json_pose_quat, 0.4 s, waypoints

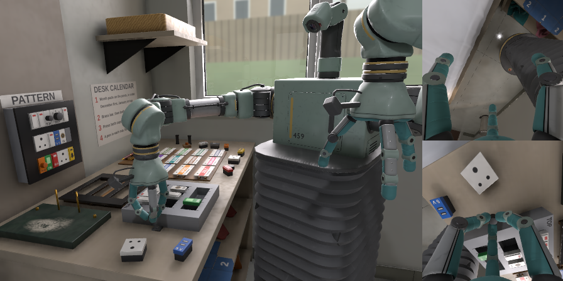R 539 -199 61, 1 0 -100, -39 -92 0, 11, tips 0 -13 146, 13 7 146, -12 7 146. L 360 221 228, 0 0 -100, 0 -100 0, 142, tips 0 82 147, 71 -41 147, -71 -41 147. Base. Camera 860 338 398, -68 -69 -24, -70 71 -3
{"right": {"position": [0.539, -0.199, 0.061], "rotation": [0.001, -0.980, 0.198, -0.003], "gripper": 0.011, "thumb": [0.000, -0.013, 0.146], "index": [0.013, 0.007, 0.146], "middle": [-0.012, 0.007, 0.146]}, "left": {"position": [0.360, 0.221, 0.228], "rotation": [0.000, -1.000, -0.001, 0.001], "gripper": 0.142, "thumb": [0.000, 0.082, 0.147], "index": [0.071, -0.041, 0.147], "middle": [-0.071, -0.041, 0.147]}, "base": [0.000, 0.000, 0.000]}

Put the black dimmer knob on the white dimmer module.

{"right": {"position": [0.475, -0.300, 0.085], "rotation": [0.001, -0.968, 0.250, -0.003], "gripper": 0.000, "thumb": [0.000, -0.005, 0.142], "index": [0.001, 0.001, 0.140], "middle": [-0.001, 0.001, 0.140]}, "left": {"rotation": [0.001, -1.000, 0.000, 0.001]}}
